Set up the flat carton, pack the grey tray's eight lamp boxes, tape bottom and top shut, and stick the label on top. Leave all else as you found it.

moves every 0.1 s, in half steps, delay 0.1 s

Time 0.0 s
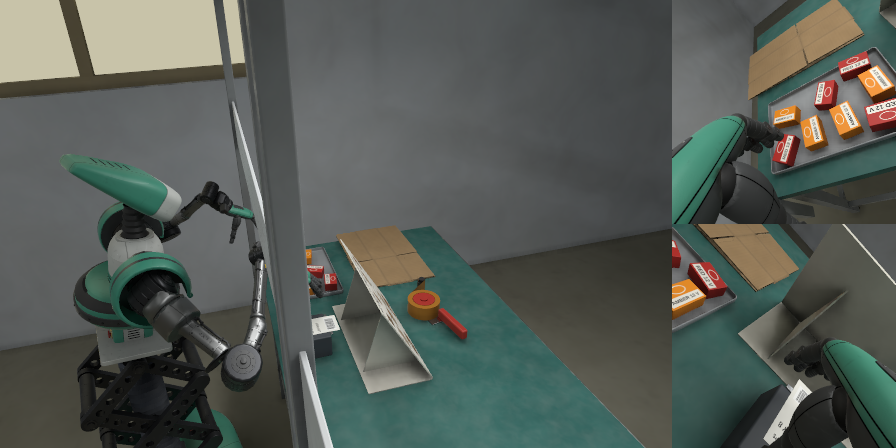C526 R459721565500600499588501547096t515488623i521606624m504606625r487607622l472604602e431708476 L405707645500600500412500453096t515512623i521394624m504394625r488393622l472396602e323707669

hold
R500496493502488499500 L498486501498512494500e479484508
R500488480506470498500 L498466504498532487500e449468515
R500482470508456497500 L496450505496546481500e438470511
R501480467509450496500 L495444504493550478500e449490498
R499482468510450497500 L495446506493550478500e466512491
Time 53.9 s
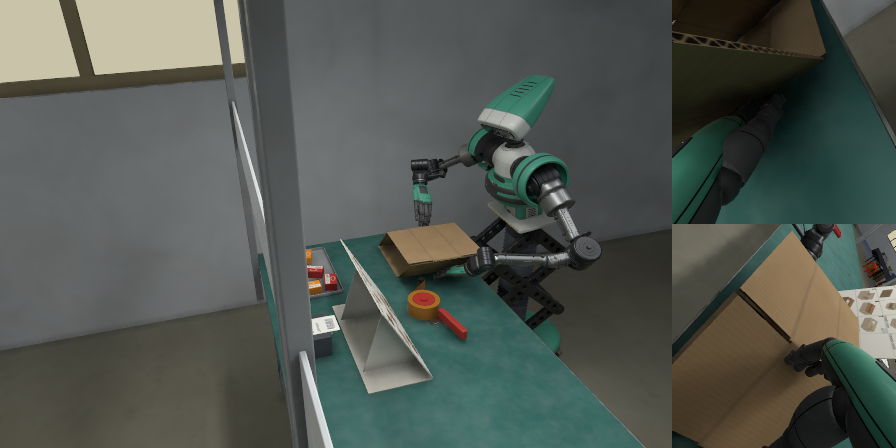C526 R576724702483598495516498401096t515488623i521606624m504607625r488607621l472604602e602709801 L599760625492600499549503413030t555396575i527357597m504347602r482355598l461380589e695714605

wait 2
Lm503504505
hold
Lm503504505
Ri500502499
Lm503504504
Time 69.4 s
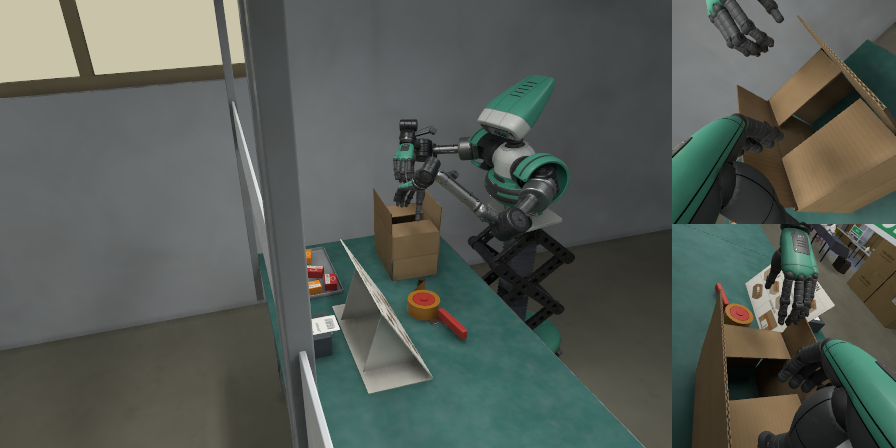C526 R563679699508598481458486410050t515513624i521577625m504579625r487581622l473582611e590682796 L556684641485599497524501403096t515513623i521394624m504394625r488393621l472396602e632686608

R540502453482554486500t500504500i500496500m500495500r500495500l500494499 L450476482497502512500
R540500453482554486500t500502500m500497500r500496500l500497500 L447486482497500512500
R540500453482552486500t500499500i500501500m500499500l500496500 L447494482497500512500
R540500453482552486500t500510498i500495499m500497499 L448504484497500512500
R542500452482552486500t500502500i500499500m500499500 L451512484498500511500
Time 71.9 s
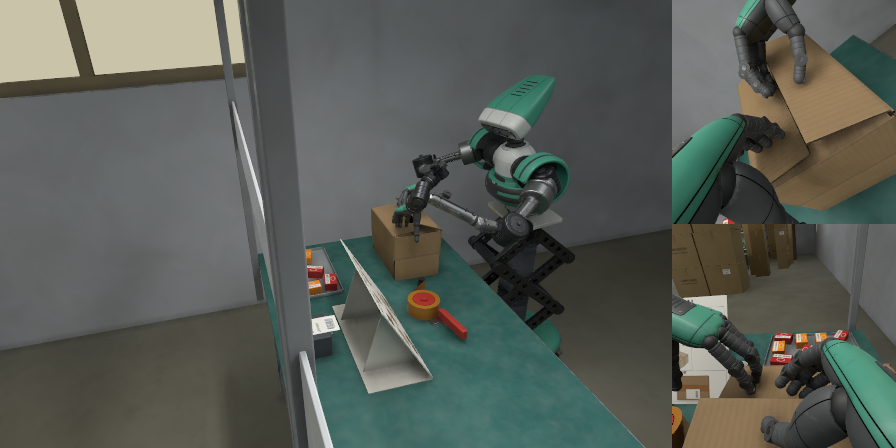C526 R560700667486569429402480500032t518525624i521571626m504571625r488572621l473574609e591697783 L556705638498600501523501403096t515512623i525395624m502392624r488393621l472396602e633692609

R495530504494514512500t494505499 L500510500498502497500i496500501
R508522507495524521500t494503499e508526487 Li498498499m503502501
R512512506497522520500t493500500e504518485 Li497496499m503503502
Rt492497500l499498500
R500508500500504503500t492496500 Li498499500
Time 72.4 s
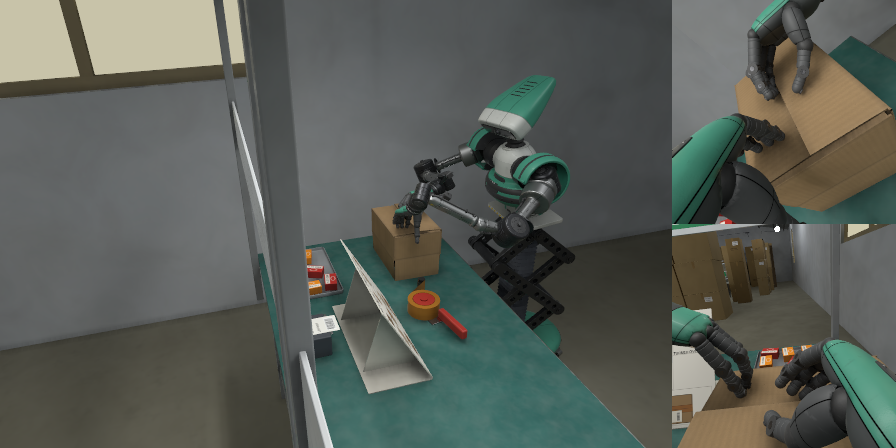C526 R560704668468563429406468514027t517530623i521571626m504571625r488572621l473576609e593703782 L556705638499600501523502403096t515512623i522394624m505392625r488393621l472396602e633693609

Rt492495500 Lm500504501
Rt492494500l499497500 Lm500504501
R498506501t492493501l499496500 L499508498t500499501i500501501m499504501r500502500l500501500
Rt492492501 L505484474496488495500t500494501i500506501m498508500r500507500l500505503
Rt492492501 L513452440497470490500t500488501i500511501m498513500r500512500l500508504
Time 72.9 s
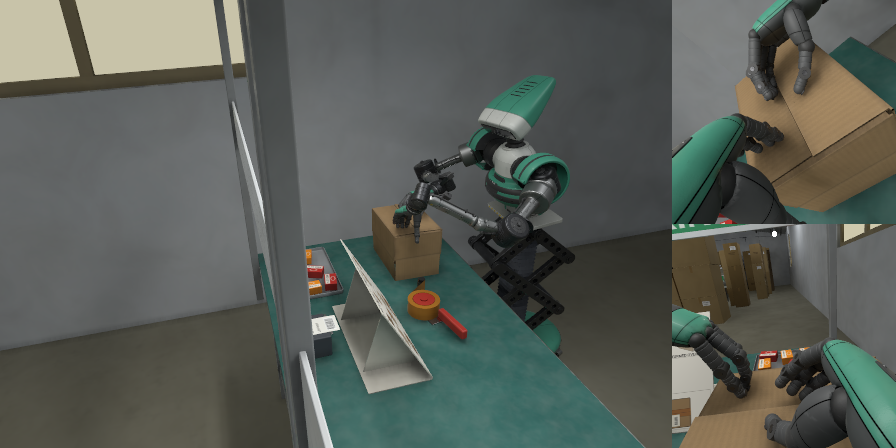C526 R560704668467562429407467514030t515526624i521571626m504571625r488572621l473574609e593703781 L557704637500600501525501403096t515511623i521397625m505395626r488396621l472397603e634692609

Rt493492500 L518442420498456487500t500485502i500514501m499511500r500512500
L521460420498450487500t500489501i500512500m500512500r500512500l500507503
Rt494492500 L519486424498446487500i500511500m500512500r500513500l500506503
L518500427499446486500i500511500m500512500r500512500l500510503e542488469
L517506428499446486500t499499498i500510500m500511500r500511500l501510502
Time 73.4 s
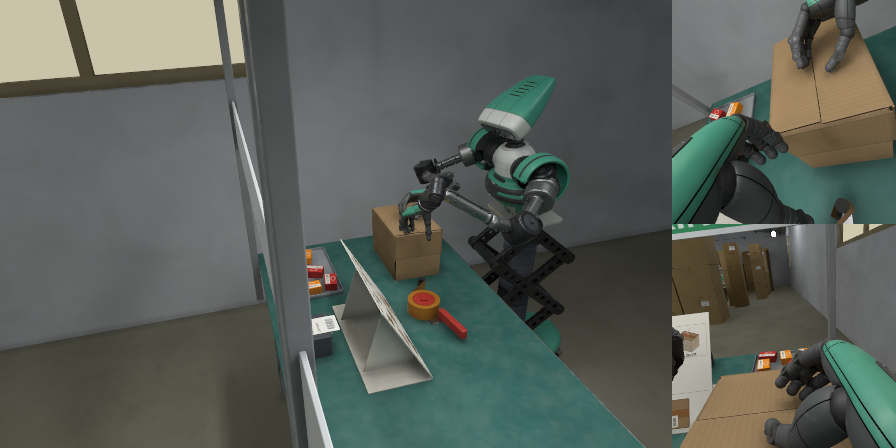C526 R560704668467562429407467515033t514523624i521571626m504571625r488572621l473573609e593703781 L562696617511599502564494423066t515496625i521416626m504415625r488416621l472409609e642687601

Rt494492501l498500500 L517506425499448486500t500493499i500504500m500505500r500505500
Rt495492501 L518508427499448486500t500490500i500503500m500505500r500503500l500504500
Rl497500500 L518508427499446486500t500490500m500502500l500504500
Rl497501500 L518508427498446487500t500496500i500505500m500504500
Rt496492500 L518506427498448487500t500501500i500501500m500501500l500499500
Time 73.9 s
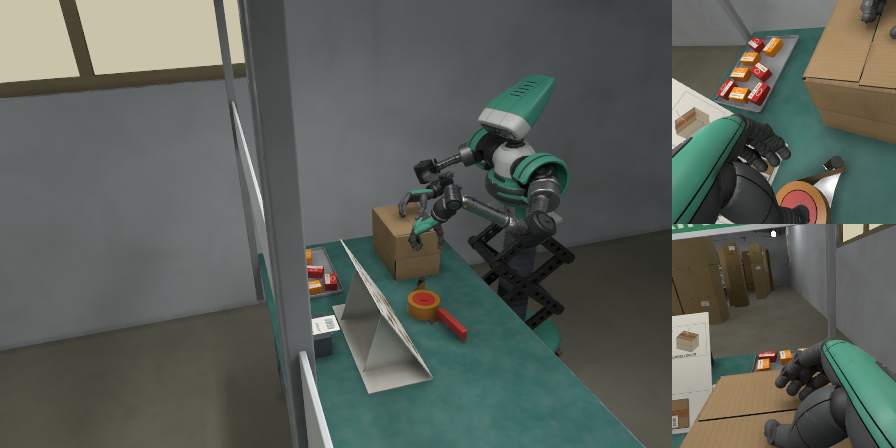C526 R560704668467562429407467515034t513523624i521571626m504571625r488572621l473572609e593703781 L567698599521597510591484461048t515486625i521423626m504423625r488422621l473419610e651685596

L518510427498448487500t500498500i500501500l500501500
Rt497492500l497501500 L518514427499448486500i500498500m500499500
L520528426499448486500
Rt498492501 L520542426498448487500
Rl496502500 L519570431498450487500
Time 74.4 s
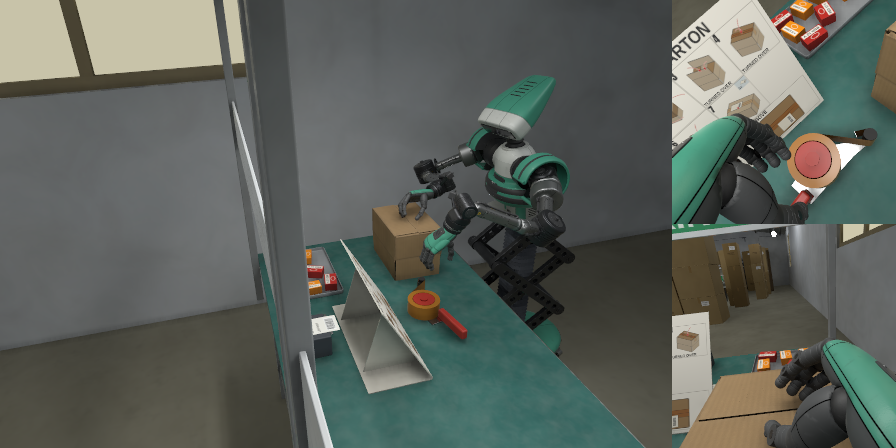C526 R560704668467562429407467515034t513522624i521571626m504571625r488572621l473573609e593703781 L572703582526595520596473502047t515484625i521423626m504423625r488422621l473420610e655684594

L516596438499454488500
Rt498493501 L516616444497460490500
L513622450498468491500e522520499
L509590466498478494500
Rt498494500l496500501 L504540485
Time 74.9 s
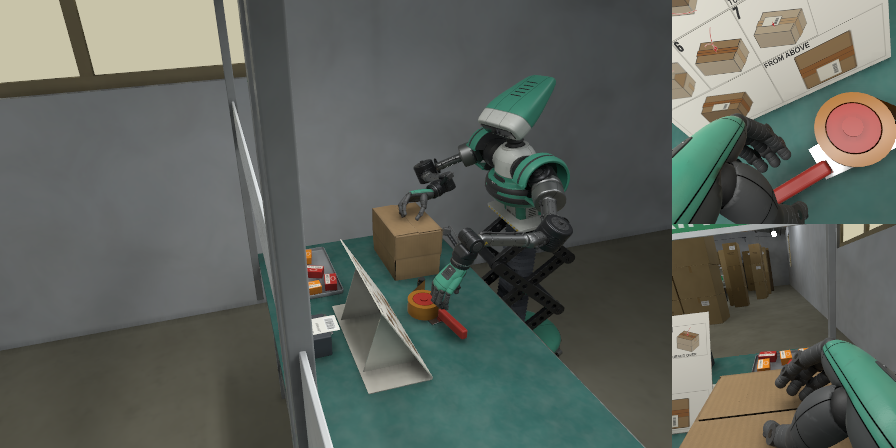C526 R560704668467562429407467515035t514522625i521571626m504571625r488572621l472575609e593703781 L576730568526592529586464536047t515484625i521423626m504423625r488422621l473420610e661689593

L500506497
Rt499494500l496499501
hold
hold
Rl496499500 L503526500500498500500
Rt498495501 L509562498500496500500
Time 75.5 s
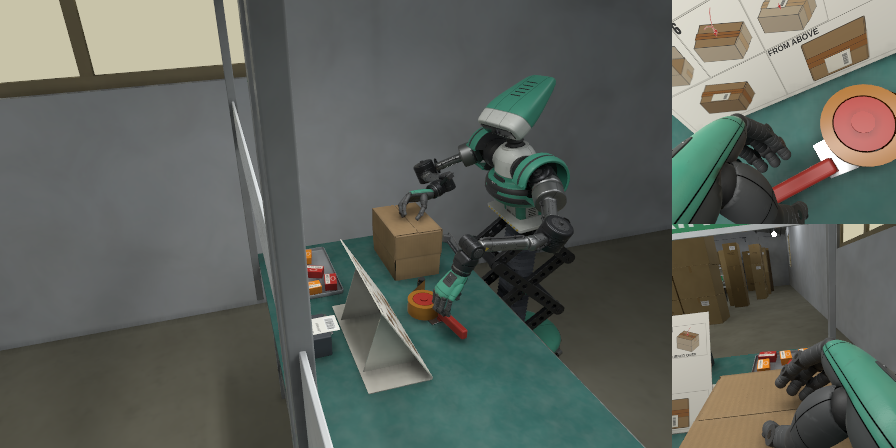C526 R560704669467562429407467515036t515521624i521571626m504571625r488572621l472574610e593703781 L576731567526592528586465538047t515484625i521423626m504423625r488422621l473420610e662689593

Rt498496501 L510584497
L506584498
L500568500
Rt498496500l497498500 L498550501
L499526498
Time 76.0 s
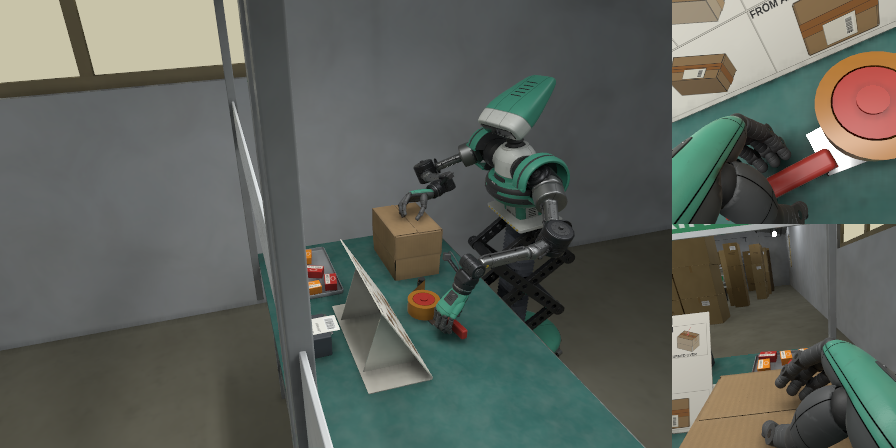C526 R560704668467562429407467514035t515521625i521571626m504571625r488572621l472574609e593703782 L578749567526592529585464539047t515484625i521423626m504423625r488422621l473420610e664694594

Rt498497500
L503512500
Rl496498500 Lm500497501
Rt497498500 Lt500499500i500501500m500499501r500500501
Rl496497500 L503510500t500495500i500505500m500503501r500504501l500503500
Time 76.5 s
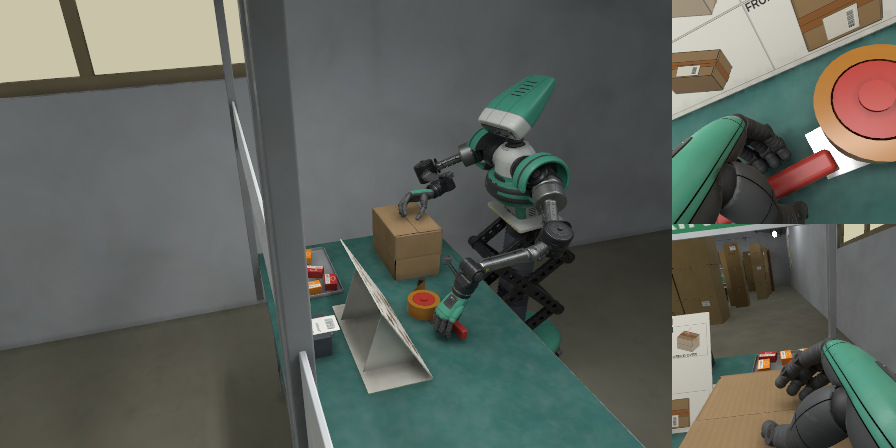C526 R560704669467562429407467514036t516521625i521571626m504571625r488572621l472574609e593703781 L577751567524593528585466539045t515484625i521424625m504425624r488424621l473420610e664694594

L503508500
Lt500495500i500505500m500504501r500505500l500504500
Rt497499500 L503508500t500495500i500505500m500504501r500505500l500504500
Rl497497500 L501510502t500495500i500505500m500504501r500505500l500504500
L501510502t500495500i500505500m500504501r500504500l500504500
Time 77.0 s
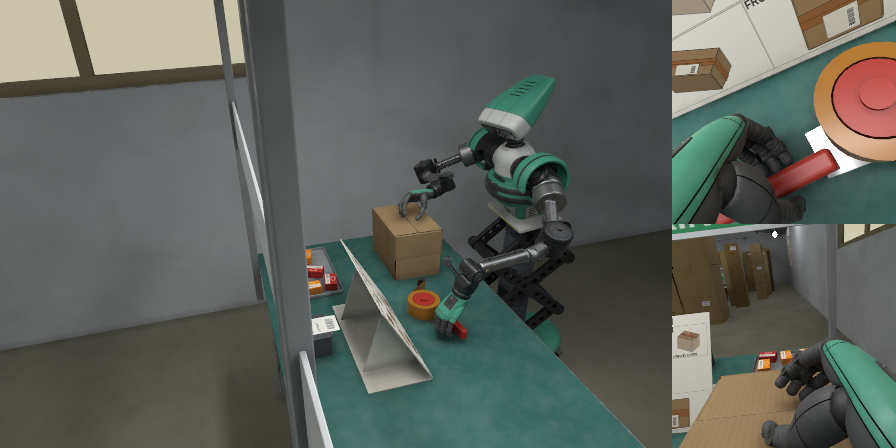C526 R560704669467562429407467514036t515521625i521571626m504571625r488572621l471574609e593703782 L577751567525593528585465539029t515476625i521432625m504433625r488432621l472426610e664695595

Rt497500499 Lt500495500i500505500m500504501r499504500l500504500
Lt500495500i500505500m500504501r499504500l500504500
Rt496500499 L501508502t500500499i500505500m499504500r500504500l500505500
Rt496500500 Li500505500m499499500r500504500l500505500
Lt500489498i500504499m500501500r500506500l500508500
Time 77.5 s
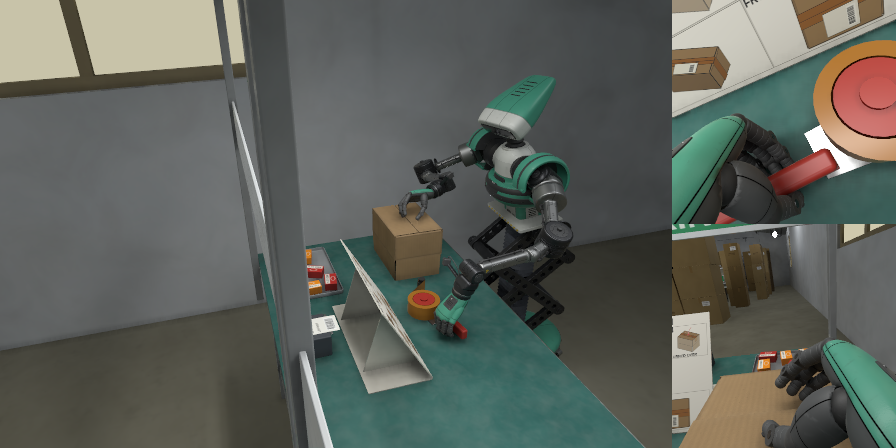C526 R560704668467562429407467514035t516521624i521571626m504571625r488572621l471574609e593703781 L577752567525593529585465539021t515475624i521439626m504439625r488438621l472433610e664695595

Rt496501500 Lt502474493i500509497m500503499l500508500
Lt503465487i500506498m500504501r500502500l500501500
Rl497496501 Li500515495m501513493r502514494l501492499
Rt496501500 Li500515494l502493499
L501506502t503473489i499517494m500511493l502494498
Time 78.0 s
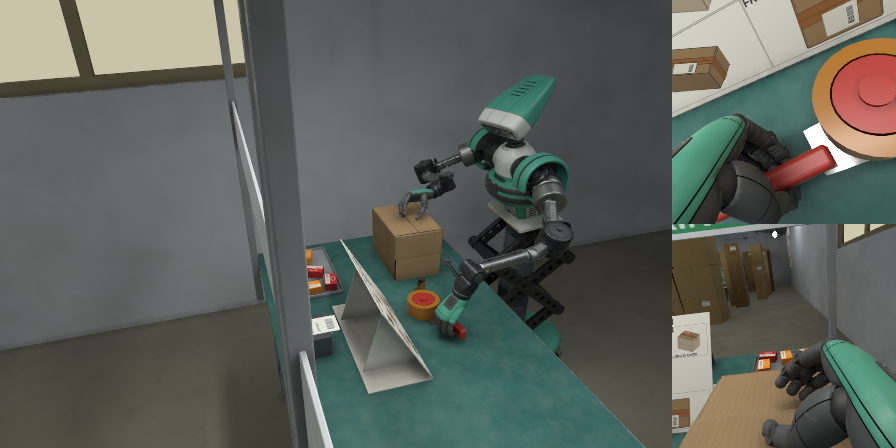C526 R560704669467562429407467514034t515522624i521571626m504571625r488572621l471574610e593703781 L578752567525592529585465539000t516458620i522442624m505448620r488448619l473431609e664695595

Lt503484492i498514494m500505497r500506497l501495499
Rt495500500 Li498513494l499498500
Lt503488494r500504497l498501501
hold
Rl497496499
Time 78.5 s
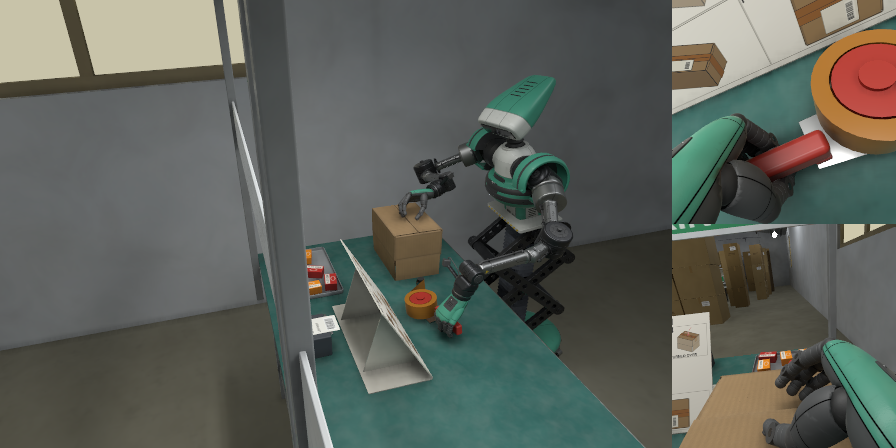C526 R560704668467562429407467514034t515523624i521571626m504571625r488572621l471574610e593703781 L578753567525592529585464539000t516454619i520445623m505450619r489455614l472429609e664695595

Lr501503498
Lr501505497
Rt496499500 Lr501506496
Rl497496500 Li500513494r501506495
Li500514493r501506495
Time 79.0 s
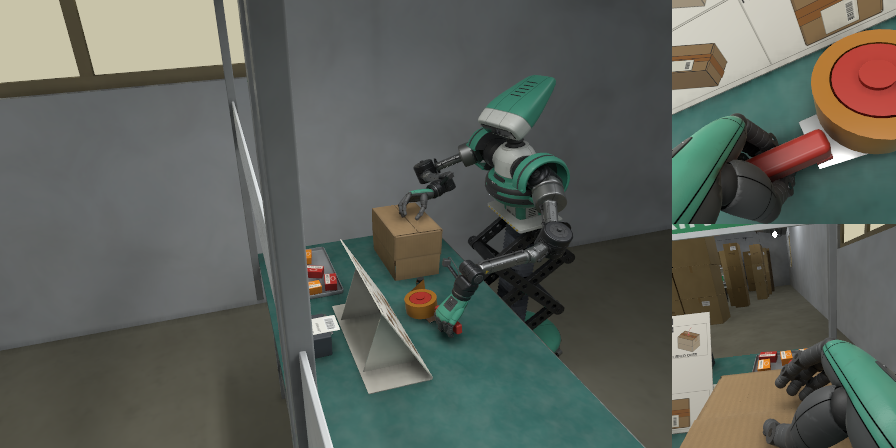C526 R560704668467562429407467514034t515523624i521571626m504571625r488572621l471574609e593703781 L578753567525592529585464539000t516454619i520446623m505450619r489459611l472430609e664695595

Lt502494498i499515492
Lt511530505r500502499
Lt511531505i497515491r500501499
Lt511531503i500511494r501502498
Rl497496500 Lt511523499i500504498
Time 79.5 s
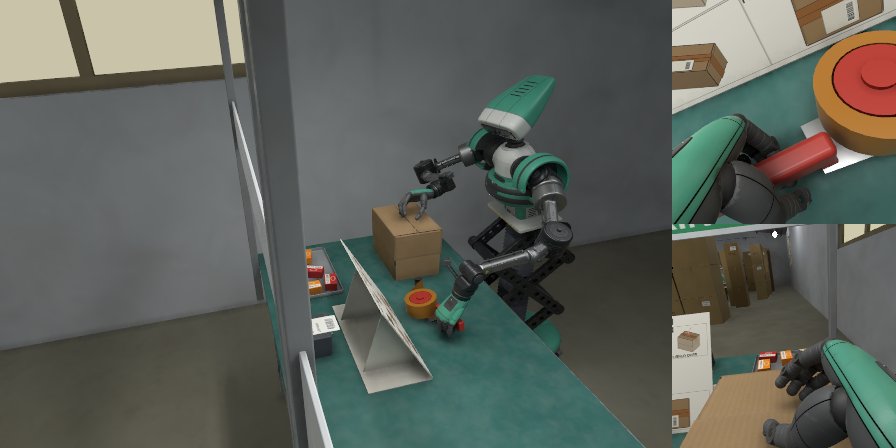C526 R560704668467562429407467514034t515523624i521571626m504571625r488572621l471573609e593703781 L578753567525592529585464539012t527483624i520460615m505453617r490464607l472430609e664695595

Lt509515499
Rt496498500 Lt506510500
Lt501507500
Li499501499
hold
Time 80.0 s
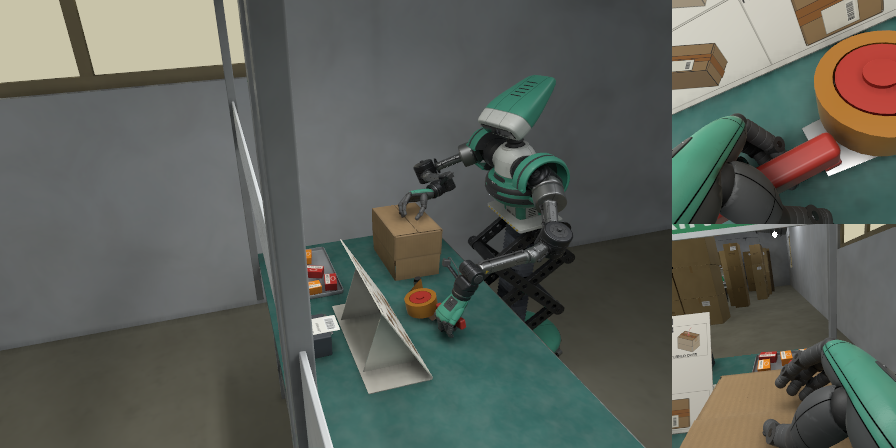C526 R560704668467562429407467514034t515522624i521571626m504571625r488572621l471573609e593703781 L578753567525592529585464539029t534501623i520461615m505453617r491466606l472430609e664695595

Rl497496500
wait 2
Li499501498m500508493r499498498
Li500499498
Lm500507493r499499498
Rt497498500 Li500499498m500503495r500500498
Li499502496m500502495
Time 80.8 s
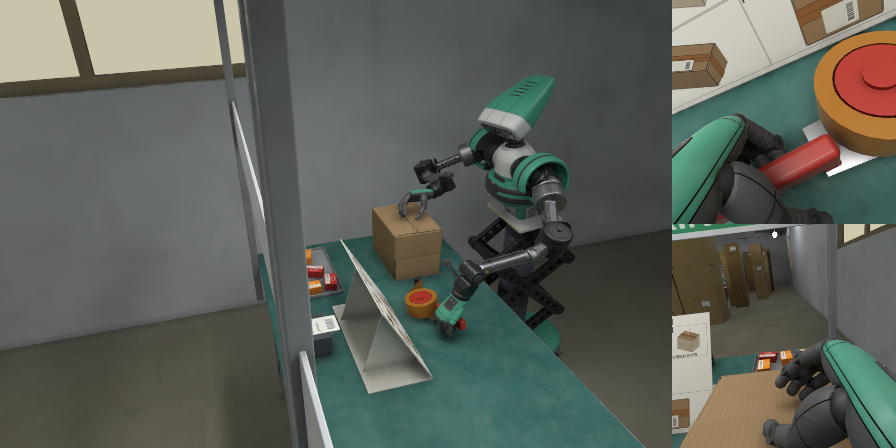C526 R560704668467562429407467514034t515522624i521571626m504571625r488572621l471573609e593703781 L578753567525592529585464539026t534501623i520460613m505462609r490464603l472430609e664695595

Li498505494
R502510499 Li498508492
Li498510490
Li499509491
Li501506494
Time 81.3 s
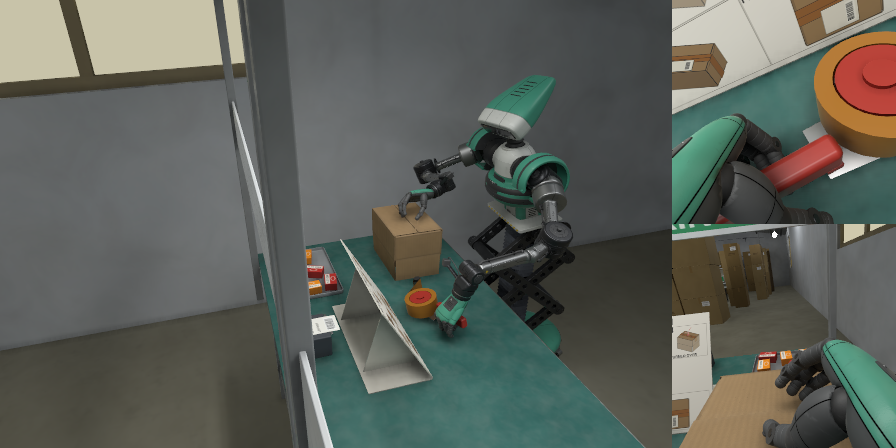C526 R560704668467562429407467514034t515522624i521571626m504571625r488572621l471573609e593703781 L578753567525592529585464539021t534502623i518469602m505463605r490464602l472430609e664695595

Li502501501
Lt501503500i502495507
Lt502486501i501490509
Lt501473501i500489509
Lt497468500i500490506
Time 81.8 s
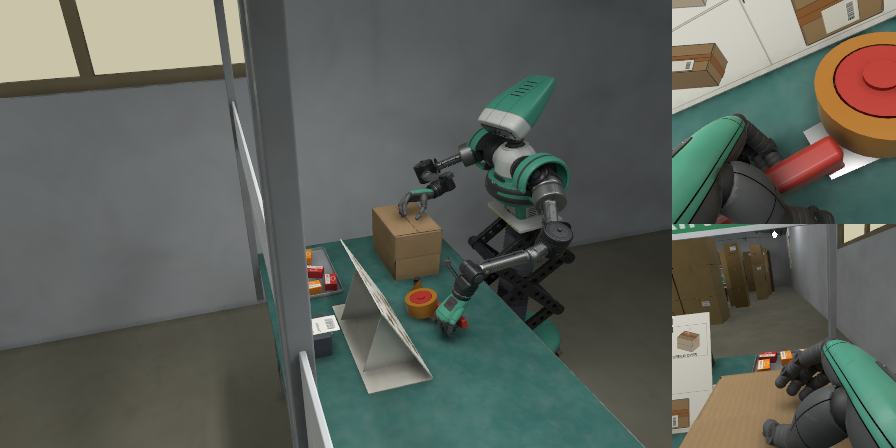C526 R560704668467562429407467514034t515522624i521571626m504571625r488572621l471573609e593703781 L578753567525592529585464539014t536491624i520462610m505462606r490464602l472430609e664695595

Lt496463492i500496504
Lt497464488i500505496m501500499r500500499
Lt497466484i499508494m501501498
Lt498470480i499511491m501500499
Lt500471478i499511491
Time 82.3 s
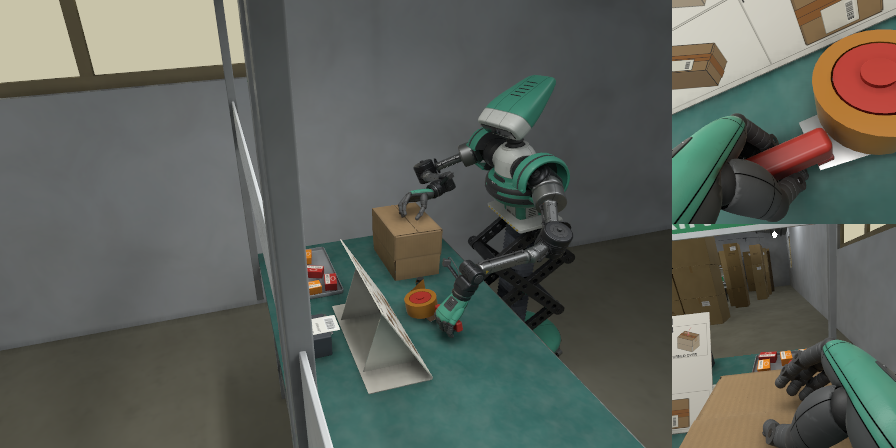C526 R560704668467562429407467514034t515522624i521571626m504571625r488572621l471573609e593703781 L578753567526592529585464539000t532454617i520457613m506463604r490464601l472430609e664695595

Lt500472477m499500501
Lt499475477i499510491
Lt499479481i499510491
Rl497497501
hold
